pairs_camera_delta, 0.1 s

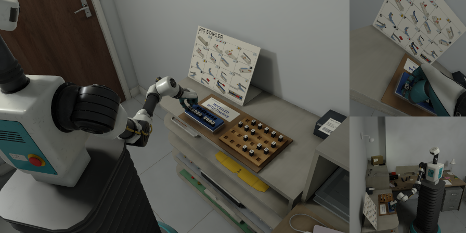R 70 -49 1389, 15 73 67, 80 -49 35, 3, tips 16 33 124, 16 59 125, 7 44 69, -10 41 61, -21 40 56. Base. Camera 965, -15 -73 -67

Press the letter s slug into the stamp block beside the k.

position x=+1 y=+10 z=+7 rotation rx=-0.1 ry=+0.0 rz=+0.1 grip=-3 thumb thumb_x=+1 thumb_y=+15 thumb_z=-5 index index_x=+2 index_y=-13 index_z=-5 middle middle_x=+0 middle_y=+0 middle_z=-3 ring ring_x=+0 ring_y=+1 ring_z=-3 little little_x=+0 little_y=+0 little_z=-2 | base forward=+0 left=+0 turn_left=+0.0
